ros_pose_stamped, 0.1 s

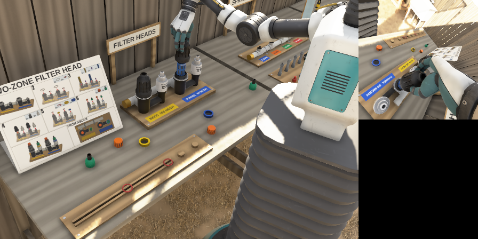R 569 -303 255, 0 -1 -100, -1 100 -1, 47, tips 15 16 124, 24 78 125, 6 78 125, -10 43 56, -22 42 50. Base. Camera 28 920 987, 30 -70 -65, -89 -45 6
pose: {position: {x: 0.5687, y: -0.3030, z: 0.2550}, orientation: {x: -0.005, y: 1.000, z: -0.003, w: 0.000}}
gripper: {position: 0.0469}
thumb: {thumb_x: 0.0152, thumb_y: 0.0158, thumb_z: 0.1244}
index: {index_x: 0.0238, index_y: 0.0776, index_z: 0.1255}
middle: {middle_x: 0.0062, middle_y: 0.0779, middle_z: 0.1252}
ring: {ring_x: -0.0104, ring_y: 0.0429, ring_z: 0.0556}
little: {little_x: -0.0221, little_y: 0.0419, little_z: 0.0505}
base: {forward: 0.0000, left: 0.0000, turn_left: 0.000}

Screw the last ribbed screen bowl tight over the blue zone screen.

pose: {position: {x: 0.5689, y: -0.3025, z: 0.2510}, orientation: {x: -0.005, y: 1.000, z: -0.002, w: 0.000}}
gripper: {position: 0.0322}
thumb: {thumb_x: 0.0178, thumb_y: 0.0462, thumb_z: 0.1164}
index: {index_x: 0.0220, index_y: 0.0615, index_z: 0.1225}
middle: {middle_x: 0.0053, middle_y: 0.0621, middle_z: 0.1210}
ring: {ring_x: -0.0106, ring_y: 0.0432, ring_z: 0.0555}
little: {little_x: -0.0214, little_y: 0.0411, little_z: 0.0511}
base: {forward: 0.0001, left: 0.0002, turn_left: 0.000}
